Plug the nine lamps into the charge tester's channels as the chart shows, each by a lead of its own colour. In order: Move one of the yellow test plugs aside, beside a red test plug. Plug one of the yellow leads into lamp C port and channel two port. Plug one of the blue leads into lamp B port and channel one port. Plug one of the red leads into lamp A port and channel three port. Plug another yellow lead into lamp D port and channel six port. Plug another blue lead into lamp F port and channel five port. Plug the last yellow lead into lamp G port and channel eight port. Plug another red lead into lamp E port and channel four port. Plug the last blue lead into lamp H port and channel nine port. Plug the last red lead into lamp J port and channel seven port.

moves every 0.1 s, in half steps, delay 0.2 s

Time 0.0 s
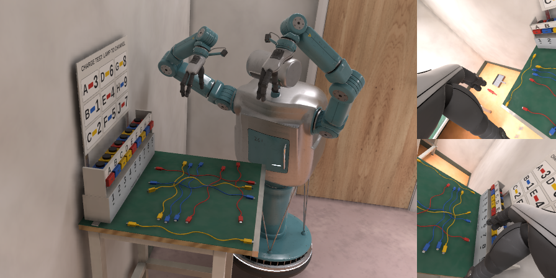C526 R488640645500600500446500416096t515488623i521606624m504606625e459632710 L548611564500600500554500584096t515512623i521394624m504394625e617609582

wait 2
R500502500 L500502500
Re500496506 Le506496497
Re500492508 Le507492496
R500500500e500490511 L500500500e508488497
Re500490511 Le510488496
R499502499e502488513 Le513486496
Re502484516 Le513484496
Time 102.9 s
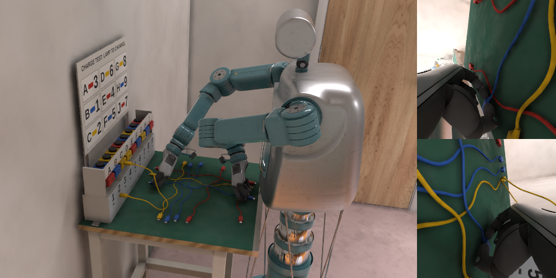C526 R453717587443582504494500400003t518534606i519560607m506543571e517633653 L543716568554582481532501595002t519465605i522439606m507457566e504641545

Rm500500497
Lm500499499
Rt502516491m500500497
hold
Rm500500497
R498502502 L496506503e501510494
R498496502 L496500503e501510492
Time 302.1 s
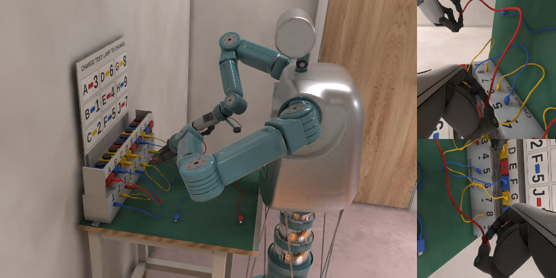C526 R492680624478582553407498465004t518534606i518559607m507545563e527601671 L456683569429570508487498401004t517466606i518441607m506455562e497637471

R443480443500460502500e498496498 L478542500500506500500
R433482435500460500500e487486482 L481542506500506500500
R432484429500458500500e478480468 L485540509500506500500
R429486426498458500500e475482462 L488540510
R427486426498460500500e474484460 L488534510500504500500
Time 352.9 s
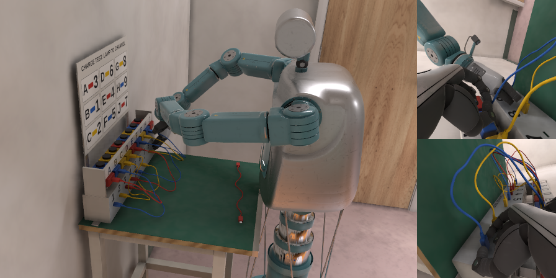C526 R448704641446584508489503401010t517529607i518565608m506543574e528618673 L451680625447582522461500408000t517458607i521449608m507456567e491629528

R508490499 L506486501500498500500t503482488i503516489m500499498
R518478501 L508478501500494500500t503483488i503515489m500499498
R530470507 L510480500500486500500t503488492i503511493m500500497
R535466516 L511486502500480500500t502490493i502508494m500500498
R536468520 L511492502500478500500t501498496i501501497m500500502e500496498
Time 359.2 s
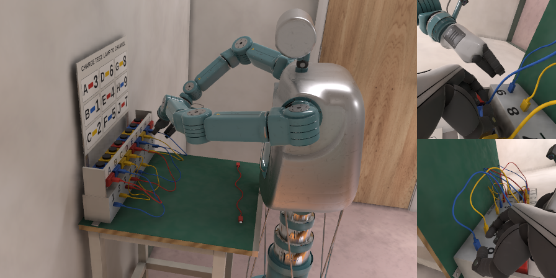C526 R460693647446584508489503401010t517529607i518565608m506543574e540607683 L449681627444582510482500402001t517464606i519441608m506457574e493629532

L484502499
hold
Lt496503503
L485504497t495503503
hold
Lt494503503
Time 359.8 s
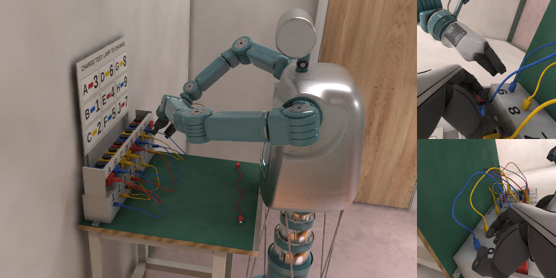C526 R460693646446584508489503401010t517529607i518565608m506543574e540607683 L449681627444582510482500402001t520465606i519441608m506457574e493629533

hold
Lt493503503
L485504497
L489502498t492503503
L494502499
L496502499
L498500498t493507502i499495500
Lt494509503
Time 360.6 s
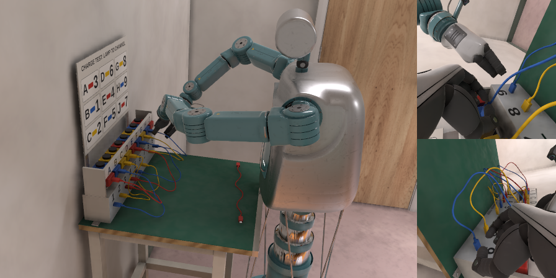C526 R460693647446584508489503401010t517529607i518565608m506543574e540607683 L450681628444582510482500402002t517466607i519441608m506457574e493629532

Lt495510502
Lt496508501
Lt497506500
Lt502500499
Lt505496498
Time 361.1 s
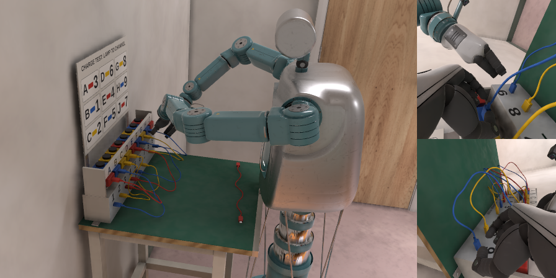C526 R460693647446584508489503401010t517529607i518565608m506543574e540607683 L449680627443582510482500402014t512476609i518436608m506457574e493629532

L502500500t505495498
hold
hold
hold
R504498499500504500500 L509490494
R506494499500510500500 L520478486
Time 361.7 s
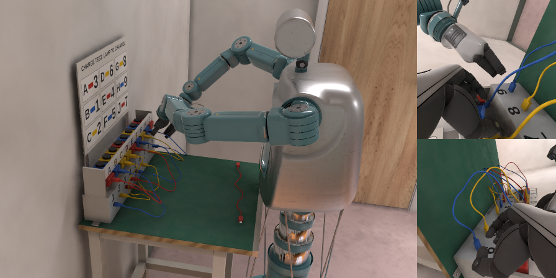C526 R460693647446584508489503401010t517529607i518565608m506543574e540607683 L449681627444582510482500402010t517471606i518436608m506457574e493629532

R508490499498514502500 L527472469
R512490498498518502500 L530476452500496500500
R514488499498522502500 L530486429500488500500e478492425
R516486499498526502500 L529494413500478498500
R517484495499528504500 L529500403500470498500
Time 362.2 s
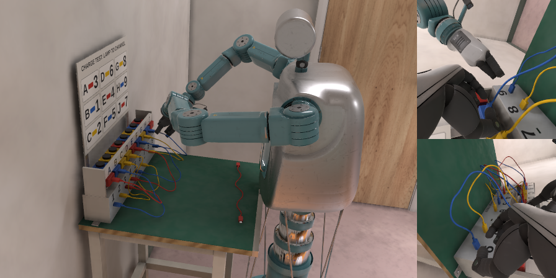C526 R462691646446583514478502402010t517529607i518565608m506543574e542603684 L455675619443582509484500401010t517471606i518436608m506457574e488627519

R521484490499532504500e516484507 L528504399500464500500
R524486487500534502500e523506514 L526506398500462500500
R528492485500532500500e526520518 L526508398500460498500
R529492478500532500500e519524515 L526508398498460498500
R526490473500534500500e503522504 L526506398498460500500
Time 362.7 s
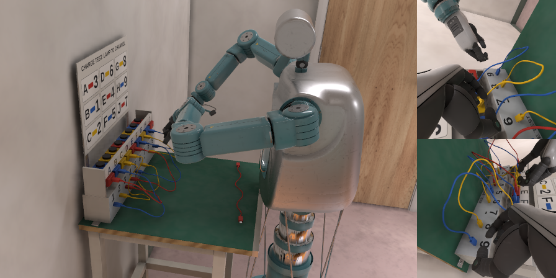C526 R467687645450582528452500412010t517529607i518565608m506543574e547602687 L462676593443582494512501401010t517471606i518436608m506457574e487631499

R527494469500534500500e489518496 L525508396498460500500
R526492465500532502500 L524506396498460498500
R530496464500532500500 L526512398498460498500
R526494465500534500500 L524510400498458498500e516510454
R528496464500534500500 L527516405498458498500
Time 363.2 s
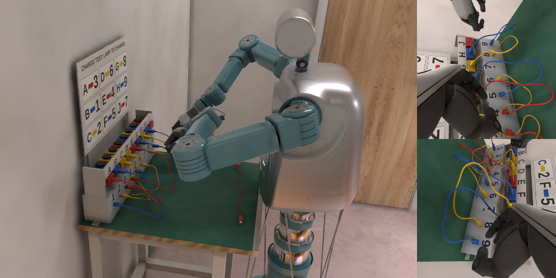C526 R475685638460582541429500430010t517529607i518565608m506543574e545607686 L469677566449582474546501411010t517471606i518436608m506457574e491635484

R528498462500532500500 L528520411498460500500
R530502462500532500500 L530526421498460500500
R529508460500534500500 L532528429498460498500
R531514458502534500500 L533532437498460498500
R532520455502532500500e437532432 L534536443498460500500
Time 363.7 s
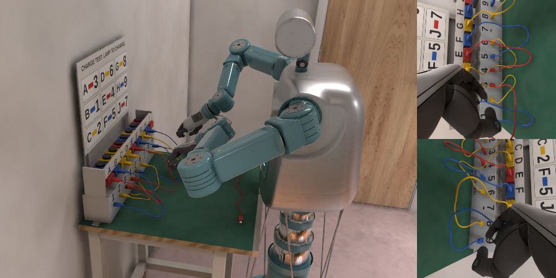C526 R483685628474582550411500454010t517529607i518565608m506543574e532611677 L477681543461582458574501433010t517471606i518436608m506457574e496640475

R530524456500530502500 L532536451498464500500e501506504
R529526458500530502500 L530532456500466498500e469446520
R531532458500530500500 L528530454500466498500e452410535
R534538455502530498500 L529532448498462498500e459420542
R538544452502528500500 L535538445498460498500e472448544
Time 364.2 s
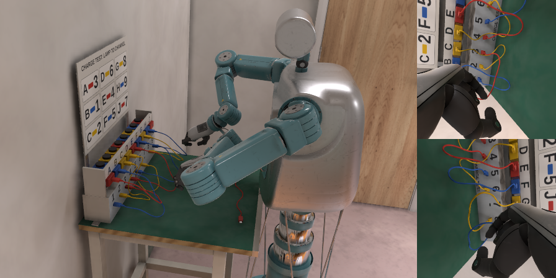C526 R492691617489582556402499481010t517529607i518565608m506543574e519622660 L486690528477582448592501460010t517471606i518436608m506457574e493635477

R539550456500526500500 L538546444496462499500e481474542
R535552469500520500500 L538554454492468499500e488498543
R529548480500512500500 L535556467490478500500e494518546
R522542488500506500500 L529550480490486500500e498526543
R517534491 L524542489492494499500e501526536
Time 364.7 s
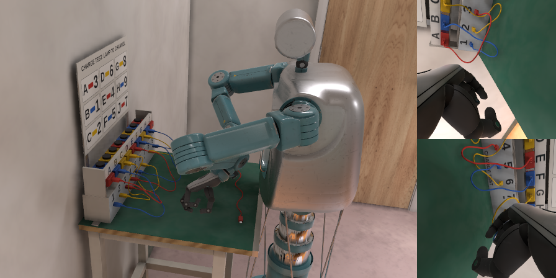C526 R502703607502582557400500504010t517529607i518565608m506543574e516638646 L496702515494580440600500490010t517471606i518436608m506457574e489630488

R509522496 L513528495494498501500e502518524
R506510499 L508514499
hold
L500500500
hold
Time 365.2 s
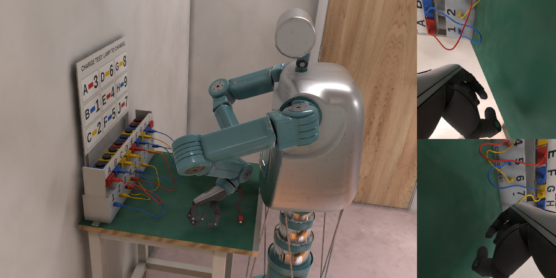C526 R505709606503582557400500505010t517529607i518565608m506543574e517642643 L500709513496577436600501495010t517471606i518436608m506457574e489634494

B499499500
B493493500
B483483500
B473472500
B466463500
B462459500
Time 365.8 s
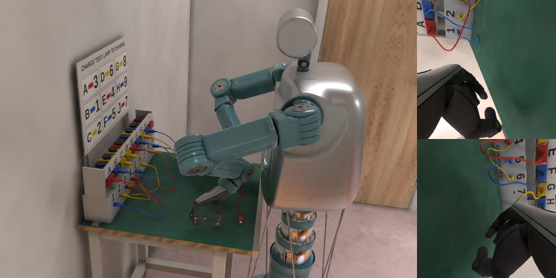C526 R510709609503582557400500505010t517529607i518565608m506543574e524642649 L505709516496577436600500495010t517471606i518436608m506457574e496634499

B461459500
B465464500
B472471500
B482481500
hold
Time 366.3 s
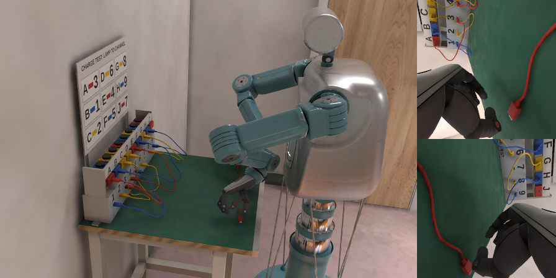C526 R534709627503582557400500505010t517529607i518565608m506543574e547642665 L529709534496577436600501494010t517471606i518436608m506457574e519634515

hold
hold
hold
hold
hold
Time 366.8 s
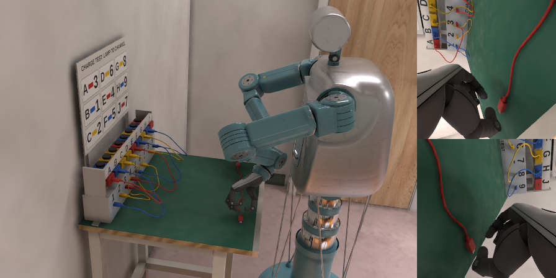C526 R537709629503582557400500505010t517529607i518565608m506543574e549642667 L532709536496577436600500495010t517471606i518436608m506457574e521634517

hold
R500512500 L500512500
R502522500 L500522500
R504530497 L500530500
R502532498 L500530500
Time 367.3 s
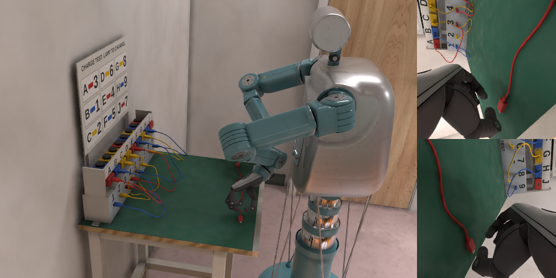C526 R537710629503582557400500505010t517529607i518565608m506543574e549643666 L532711536496577436600500495010t517471606i518436608m506457574e521635517

R500528500 L500526500500500498500
R502520502 L500520502
R500512500
R500506500 L500506500t500502500
Rt501500500 L500506500t500499500i500502500m500500499
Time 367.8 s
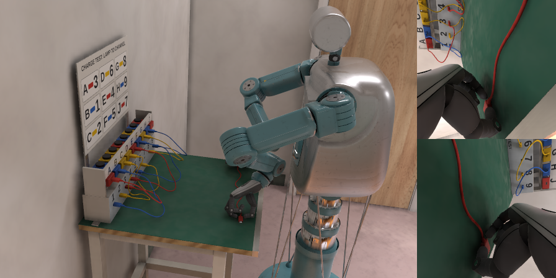C526 R537717629503582557400500505010t517529607i518565608m506543574e550646665 L532717536497576435600500495010t517471606i518436607m506457574e522638518

Rt501503500i500497500 Lt501496499i501505499m500500497
Rt501505500i501495500 Lt501490497i502510496
Lt502485493i503515492m500500497
Ri501495500 Lt502486494i503514494m500500497
Ri500496500 Lm500500497
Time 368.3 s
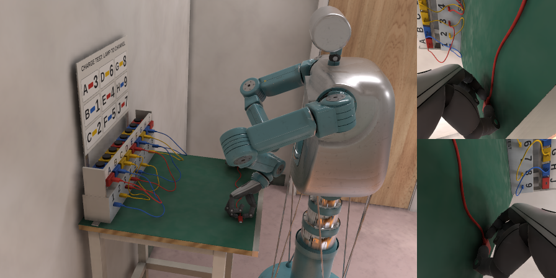C526 R537717629503582557400500505005t517532606i518562607m506543574e550646665 L532717536497577436600500495004t517467605i519440606m506457571e522638518

Rt501500499i500498499 Lm500500497
Rt501506496i501493496m500500498 Lt502486492i499514493m500500497
Rt502512493i502487493m500500497 Lt502485492m500500497
Rt502514493i503486493m500500497
Rt502515493i503485493m500500497 Li503515492m500500497
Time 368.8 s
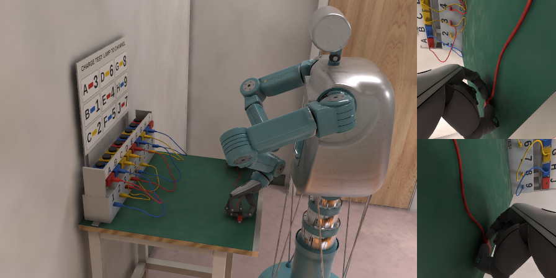C526 R537717629503582557400500505003t517534605i518560606m506543572e550646665 L532717536496577436600500495003t517466606i518440607m506456567e522638518

Rm500500497
Rt502515492i501485492m500500497
Rm500500497 Lt502486492m500499499
hold
Rt503516491m500500497
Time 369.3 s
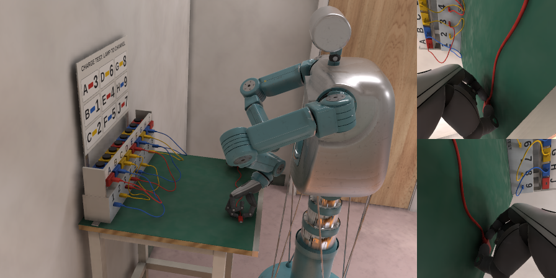C526 R537717629503582557400500505003t517534606i518560607m506543567e550646665 L532717536497577436600500495003t517466606i518440607m506456563e522638518

hold
R500504502
R500500502m500501498 L502502498
R500494502 L502496498
R500486502 L502488498
R500478500t501512493i502488493m500501499 L500480498t501487493i503514491m500499499
R500476500t500508496i501492496m500501498 L500474500t500492496i502510494e494482501
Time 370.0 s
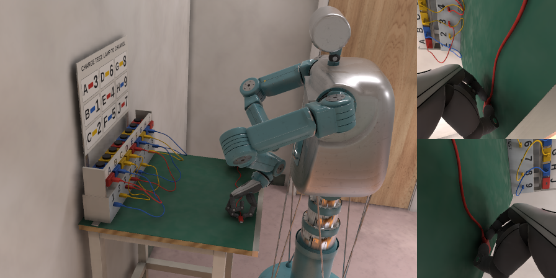C526 R537716629503582557400500505003t518534606i518559607m506544563e550646666 L532716536497577436600499495003t517466606i518441607m506456563e522638517

R500476500t500507497i501493497m500501499e492482501 L500474500t499495497i501507496
R500484500 L500482500i501507496
R500492500
hold
hold
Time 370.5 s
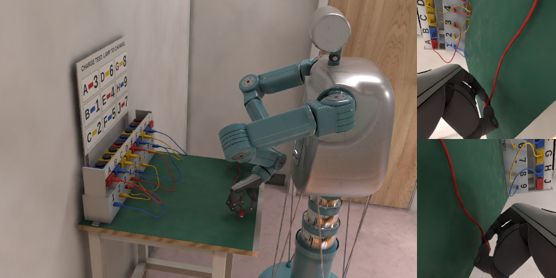C526 R537711629503582557400500505004t518534606i518559608m506546562e549643666 L532711536497577436600500495004t516467606i518441607m506455562e521634517

hold
hold
B504503500
B513509500
B525518500
B536526500
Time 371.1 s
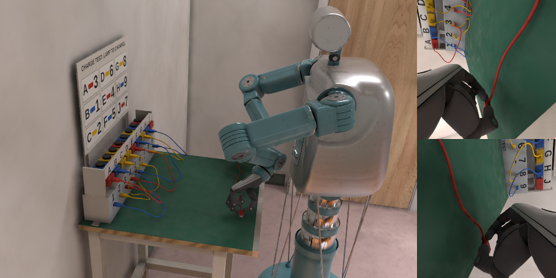C526 R535711628503582557400500505004t518534606i518559608m506546562e547643665 L530710535497576436600500495004t516467606i518441607m506455562e519634516

B542530499
B543531499
B539528500
L502500500 B531522500
B518513500
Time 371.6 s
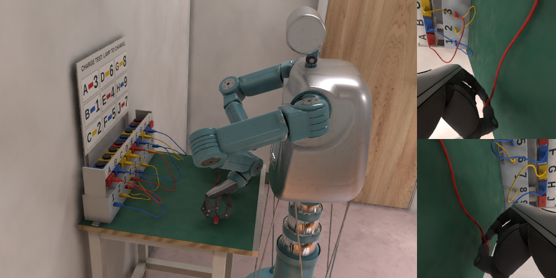C526 R511711617503582557400500506004t518534606i518559608m506546562e523643654 L506711524497577436600499494004t516467606i518441607m506455562e495634505

hold
hold
hold
hold
hold
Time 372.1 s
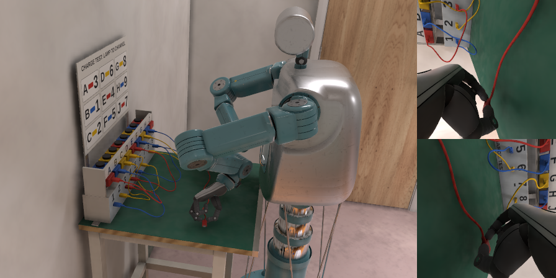C526 R507711614503582557400500506004t518534606i518559608m506546562e518643652 L501711521497577436600500494004t516467606i518441607m506455562e490634503

hold
hold
hold
R496492503500494500500 L494494509500506500500
R495484507500490500500 L489486518500514500500
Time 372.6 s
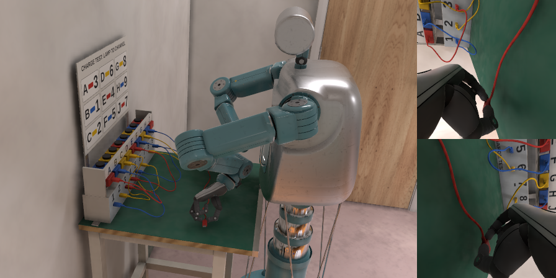C526 R506711614503582557400500505004t518534606i518559608m506546562e518643652 L501711521497577436600500494004t516467606i518441607m506455562e490634503

R492476510500486500500 L485478529502520500500
R490470512500482500500 L480472536502524502500
R488464514500476500500 L475468543502530502500
R487458517498474500500 L472464548502534500500
R483454517498470500500e502438542 L471460550502536500500e490444522
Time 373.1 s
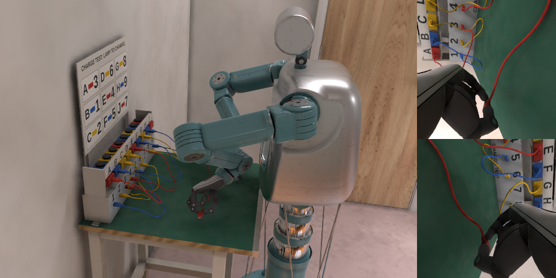C526 R504704617495582557400500491004t518534606i518559608m506546562e517635658 L496705529484577438597500476004t516467606i518441607m506455562e488628506

R481450520500468500500e506432546 L469458553502538502500e491438520
R482448522500468502500i502492495e514428552 L467458555502540502500
R484448521498468500500t500509495i502490494 L466458557502542502500
R480450522498466500500t501511494i503489493 L466460557502542502500
R474454523500466500500t501513493i502487492e555456575 L469462561502540500500i502508495e500454490
